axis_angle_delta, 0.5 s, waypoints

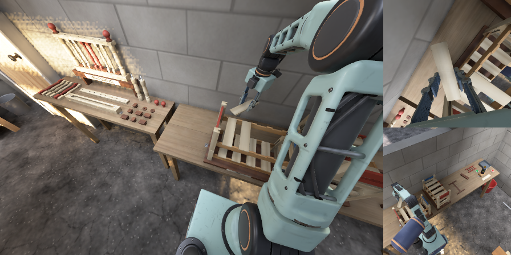R 563 70 252, 4 4 -100, -63 -78 -5, 43. Base. Camera -11 161 714, 57 21 -80, 35 -94 0

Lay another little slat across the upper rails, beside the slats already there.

position: -11.3 -8.0 0.0; rotation: -0.02 0.02 1.00 29.9; gripper: 3.4
base: 0.0 0.0 0.0
